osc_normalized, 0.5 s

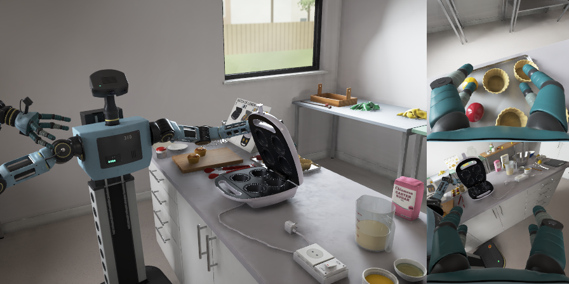R 318 -268 406, 45 79 -41, 79 -57 -22, 112, tips 19 -66 131, 19 66 131, -19 66 131, -19 -66 131. L 316 862 110, 40 72 -57, 87 -48 0, 81, tips 19 49 131, 19 -49 131, -19 -49 131, -19 49 131. Base. Camera 1547 -449 700, -79 53 -30, 56 82 -5

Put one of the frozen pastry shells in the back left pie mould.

[0.000, 0.000, 0.000, 0.000, 0.000, 0.000, -1.00, 0.000, 0.000, 0.000, 0.000, 0.000, 0.000, 0.000, 0.000, 0.000, 0.000, 0.000, 0.000, -0.005, 0.003, -0.004, 0.005, -0.004, 0.006, -0.46, 0.000, 0.000, 0.000, 0.000, 0.000, 0.000, 0.000, 0.000, 0.000, 0.000, 0.000, 0.000, 0.000, 0.000, 0.000]
